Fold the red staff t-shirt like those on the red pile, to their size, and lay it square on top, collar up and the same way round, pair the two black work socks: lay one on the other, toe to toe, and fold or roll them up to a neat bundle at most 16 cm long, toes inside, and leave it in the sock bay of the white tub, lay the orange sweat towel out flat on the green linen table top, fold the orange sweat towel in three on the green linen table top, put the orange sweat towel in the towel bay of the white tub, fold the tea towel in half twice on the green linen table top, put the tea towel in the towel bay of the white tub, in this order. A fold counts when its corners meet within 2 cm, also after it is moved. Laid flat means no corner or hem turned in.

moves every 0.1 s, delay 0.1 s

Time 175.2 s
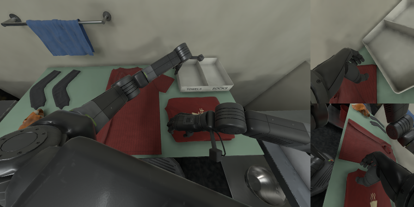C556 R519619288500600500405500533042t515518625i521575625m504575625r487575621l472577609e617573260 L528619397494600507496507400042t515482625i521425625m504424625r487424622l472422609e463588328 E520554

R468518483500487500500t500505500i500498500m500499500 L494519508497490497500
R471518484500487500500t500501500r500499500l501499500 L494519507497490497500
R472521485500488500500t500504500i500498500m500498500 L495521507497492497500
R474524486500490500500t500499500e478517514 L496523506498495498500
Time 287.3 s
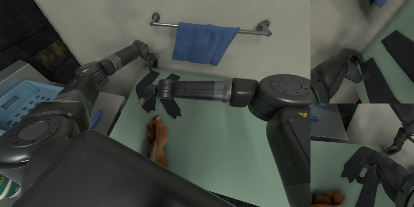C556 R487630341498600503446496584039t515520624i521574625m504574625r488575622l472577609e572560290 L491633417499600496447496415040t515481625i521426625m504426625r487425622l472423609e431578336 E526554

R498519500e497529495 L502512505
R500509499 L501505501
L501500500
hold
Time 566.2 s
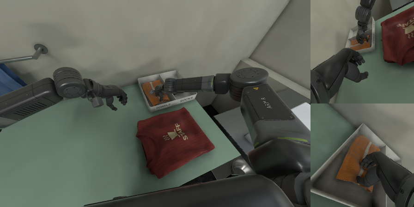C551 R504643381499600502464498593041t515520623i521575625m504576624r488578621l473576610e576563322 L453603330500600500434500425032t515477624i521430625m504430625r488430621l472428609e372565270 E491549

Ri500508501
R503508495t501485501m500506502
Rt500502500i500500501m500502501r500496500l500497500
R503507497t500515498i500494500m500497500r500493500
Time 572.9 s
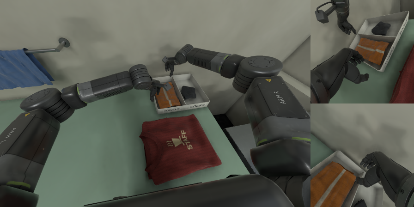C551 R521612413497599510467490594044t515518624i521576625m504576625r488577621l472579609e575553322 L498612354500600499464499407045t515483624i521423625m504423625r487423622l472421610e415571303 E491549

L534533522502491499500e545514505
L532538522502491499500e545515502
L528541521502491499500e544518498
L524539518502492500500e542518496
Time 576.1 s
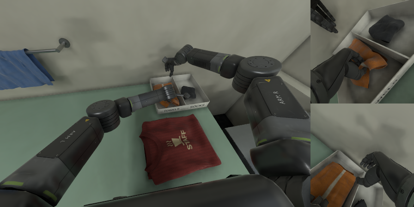C551 R521612413497599510467490594044t515518624i521576625m504576625r488577621l472579609e575553322 L521643374501600508484508402009t517461622i521436625m504438624r487440622l473439610e450584303 E491549

Lm500507498r500502499
Lt501479491l500501500
L499502499i499517494m500508497
Lt501478491r501502500l500501500
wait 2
Lt501478490
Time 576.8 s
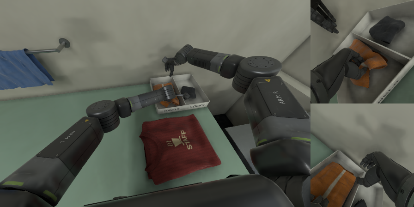C551 R521612413497599510467490594044t515518624i521576625m504576625r488577621l472579609e575553322 L521643375502600509484509402008t518460622i521436626m504438625r488442622l473441610e450584303 E491549

Li499518494r500502499l500501500
hold
hold
Lm501508497
hold
R498499499
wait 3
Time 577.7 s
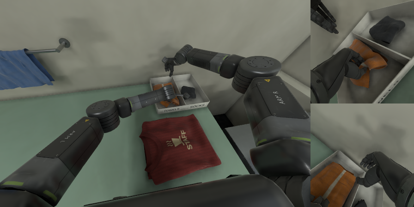C551 R521612413497599510467490594044t515518624i521576625m504576625r488577621l472579609e575553322 L521643375502600509484509402008t518460622i521436626m504438625r488442622l472442610e450584303 E491549

L498501499502499500500
L498501498504499500500
L498499497507500499500
R499499499 L497497496510500499500m500509497
R498503498 L496496495513500498500
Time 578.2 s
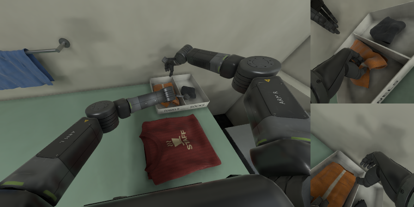C551 R520612413497599510467490594044t515518624i521576625m504576625r488577621l472579609e575553322 L521642374502599513485514402008t518460622i521436626m504438625r488442622l472442610e448585303 E491549

R497508497 L496495495514500498500t501478490r500502500
R494519495498499499500 L497494495514500498500i499519493l500501500
R493528495497498499500 L498493494514500498500t501478490
R492534494497498499500e487516503 L498493495514500497500e491516493
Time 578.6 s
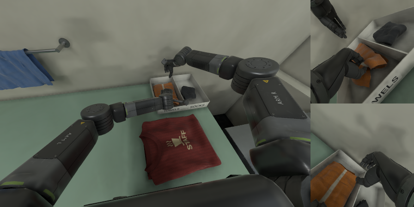C551 R520616412497600509467491594044t515518624i521576625m504576625r488577621l472579609e574555322 L520641374504595530485531406007t518459622i521436626m504439626r487443622l472442610e443588302 E491549

R492535495497499499500 L498493495513500497500e492516492
R491534494497499499500 L498495496510500498500
R492532494497499499500 L498496497506500499500
R494525495498499499500 L499498499503500500500
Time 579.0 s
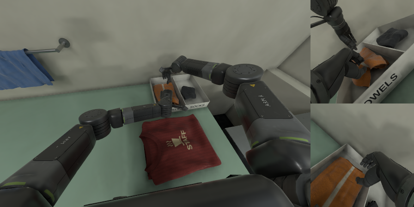C551 R517630411498600504465495593044t515518624i521576625m504576625r488577621l472579609e569561323 L519638373507589545487546412007t518459622i522436626m504439626r487443622l472443610e439594299 E491549

R496517497
R498512498 L500498499501500500500
R498512498
R499512498
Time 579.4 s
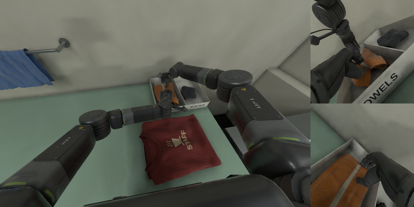C551 R515638410499600502464498593044t515518624i521576625m504576625r488577621l472579609e566566323 L519638373507588548486548413007t518459622i522436626m504439626r487443622l472443610e439594299 E491549

R499510499
R500507499 L499499499
R500505498t500502500i500498500m500498500r500498500l500498500
Rt501507499i500497500r500494500l500494500
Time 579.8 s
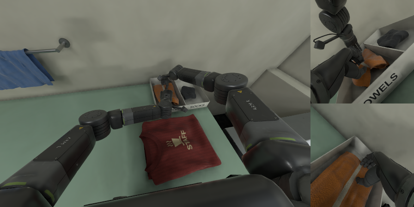C551 R515642410499600502464497593043t515518624i521576625m504576625r488577621l472579609e565569323 L519638373507588548487548414007t518459622i522436626m504439626r487443622l472443610e439594299 E491549

R500503496t501516497i500492499m500496499
Rt502526494i500487498m500494499l500496500
R501502495t502526492i500485497m500492498r500497500l500497500
R501501495t502520493i500488497m500492499r500496500l500496500
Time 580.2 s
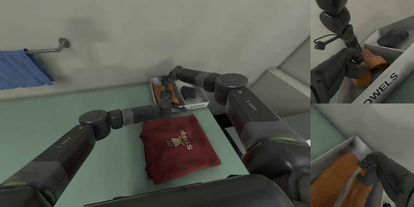C551 R515643410499600503464497593030t515527623i521571625m504573624r488571621l472573609e565569323 L519638373507588548487548414007t518459622i522436626m504439626r487443622l472443610e439594299 E491549

R502501495t501514495i500490497m500493499r500494500l500495500 Lr500502499
Rt500511497i500492498r500495500l500495500
R502501495t501513496i499490498m500494499r500495500l500496500
R501501495500500500500m500493499r500496500l500497500
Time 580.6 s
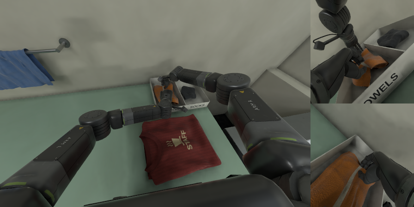C551 R516643408499600503464497593011t517539620i521564624m504567624r488566622l472568609e567569323 L519638373507588548487548414007t518459622i522436626m504439626r487443622l472443610e439594299 E491549

R501501495t501514495i499489497m500492499r500496500l500497500
R501502495t501515494i500488497l500497500
R502502495500500500500t501517493i500487496m500492498r500497500l500497500
R502502495501500500500t501518493i500486496r500497500
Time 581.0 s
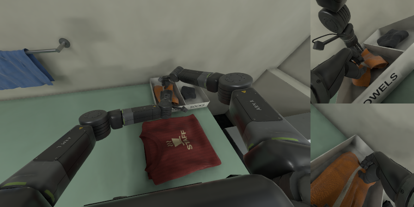C551 R516643407498600503464496593009t517540621i520563624m504565625r488562622l472563609e568568323 L519638373507588548486548414007t518459622i522436626m504439626r487443622l472443610e439594299 E491549

R502502494t501519492m501491497r500496500l500498500
R502502494i500485495e503497500
R501502494500500500500t501519491m501491497l500498500
R501502495501500500500r500497499
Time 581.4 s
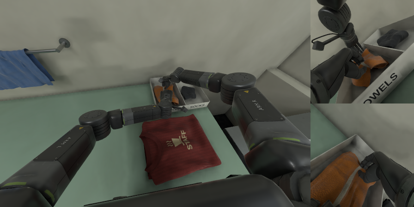C551 R516643407498600505464495593008t517540622i521563625m504564625r487561622l472561609e570568322 L520638373507588548486548414007t518459622i522436626m504439626r487443622l472443610e439594299 E491549

R501502495m500491497
Ri499484495
Rt501520491 L499499499
hold
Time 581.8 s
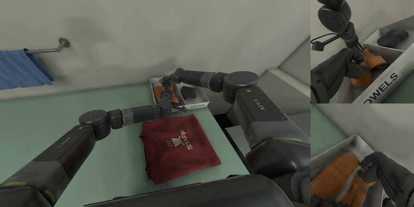C551 R517642406498600506464493593008t518541621i522563625m504563625r487559622l472559609e572567322 L519638373507588548486548413007t518459622i522436626m504439626r487443622l472443610e439594299 E491549

Rm501491497r500497499l500499500
Ri499484494
Rt501521491
Rm500491497
hold
Ri499483494m500490496l501499500
Rr501497500
Rt501521490
hold
Rr500498499
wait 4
L498498500
hold
hold
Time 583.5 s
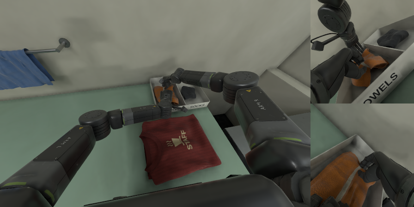C551 R517642406498600506464493593007t518540622i522562625m504562625r487557622l473558609e572567322 L519638373507588548486548414007t518459622i522436626m504439626r487443622l472443610e439594299 E491549

hold
R500500497 L499496499
R500496497 L500493499
R500489497 L500488500
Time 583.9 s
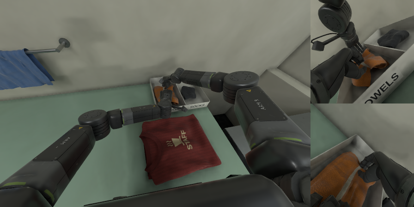C551 R517642406498600506464493593007t518540622i522562625m504562625r487557622l473558609e572567322 L519638373507588548486548413007t518459622i522436626m504439626r487443622l472443610e439594299 E491549

R500482497t501522490 L500483500
R499476498 L499478499
R499473498m501491497l500499500 L498477498
R498473497i498482494r500498500 L498477498
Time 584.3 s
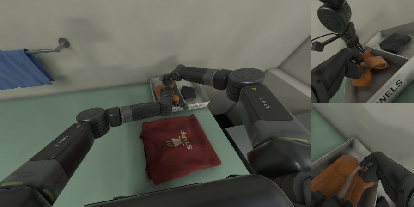C551 R517636405498600506464494593006t518540622i522562626m504561625r487557622l473557609e574564322 L519631373507588548486548414007t518459622i522436626m504439626r487443622l472443610e438592300 E491549

R497473496e504484500 L497477498e496488505
R496474495m500491496 L496477496e494488505
R495473495t501524489i499482493m500490496r500498499l500499500 L495477494e493488505
R493475493 L493478493
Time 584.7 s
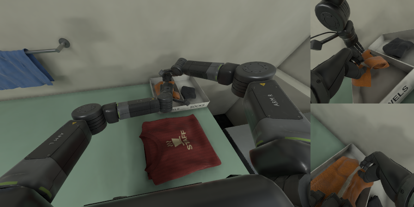C551 R516626404498600506464494593006t518540623i521562626m504560626r487556622l473557609e576558322 L518623372507588548487548414007t518459622i522436626m504439626r487443622l472443610e436588302 E491549

R491475492 L491478492
R491477491r501498500 L490480492
R491480491 L491482491
R493484493 L493487493
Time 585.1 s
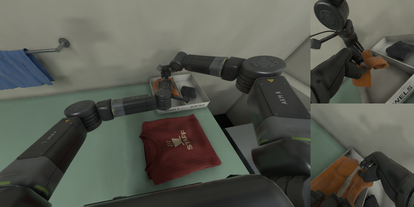C551 R513617401498600506464494593006t518540623i522562626m503560626r487555622l473556609e577553321 L515615370507588548487548414007t518459622i522436626m504439626r487443622l472443610e432585303 E491549

R494489495r500498499 L495490495
R497494497
R498497498i498481493
hold
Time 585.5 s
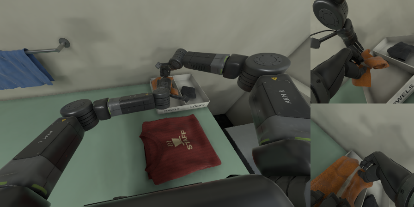C551 R511614400498600506464494593006t518540623i521562626m503560626r487555622l473556609e577551321 L514612368507588548486548414007t518459622i522436626m504439626r487443622l472443610e429584303 E491549

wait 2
Rl500499500
B500503500
B500511501
B499523502
B498535504
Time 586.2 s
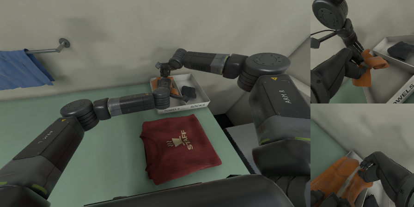C551 R511614400497600506464494593006t517540623i521562626m503560626r487554622l473555609e576551321 L513612368507588548486548413007t518459622i522436626m504439626r487443622l472443610e428583303 E491549

B498546505
B498554506
Lt501478490 B497561506
Lm501509496 B497565507
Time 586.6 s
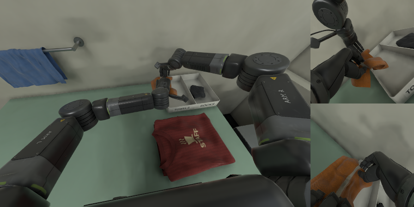C551 R510614400498600506464494593006t517540623i520562626m503560626r487554622l473555609e573550321 L512612368507588548487548414007t518459622i522436626m504439626r487443622l472443610e424584302 E491549

B497567507
B497565507
Li498520493 B497563507
B498558506
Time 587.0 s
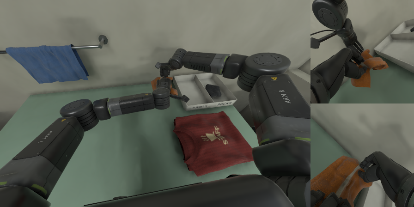C551 R511614400498600506464494593006t517540623i520562626m503560626r487554622l473555609e578551321 L514612368507588548487548413006t518459622i522436626m504438626r487443622l472443610e430584303 E492549

B498551505
Lm500510496 B498541504
B499530504
Ll500501500 B500517502
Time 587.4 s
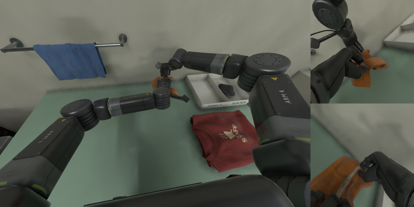C551 R512614400498600506464494593006t518540623i520562626m503560626r487554622l473555609e579551321 L514612368508587548487548414006t517459622i521435626m504439626r487443622l472443610e431584303 E492549

Lr500502500
hold
hold
hold
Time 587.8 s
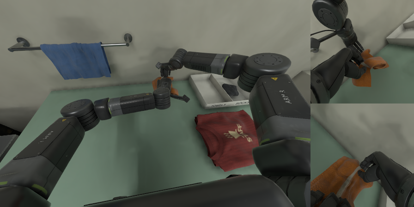C551 R512614400498600506464494593006t518540623i520562626m503560626r487554622l473555609e578551321 L514612368508588548486548414006t517459622i521436626m504439626r487444622l472444610e430584303 E492549

hold
R497498498
hold
hold
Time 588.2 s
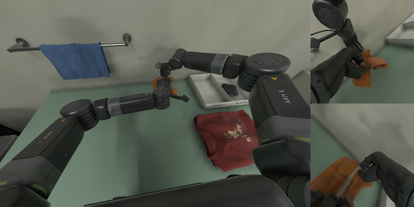C551 R511614400498600506464494593006t518540623i520562626m503560626r487554622l473555609e577551321 L514612368507588548486548414006t517459622i521436626m504439626r487444622l472444610e429584303 E491549

hold
hold
hold
E508506
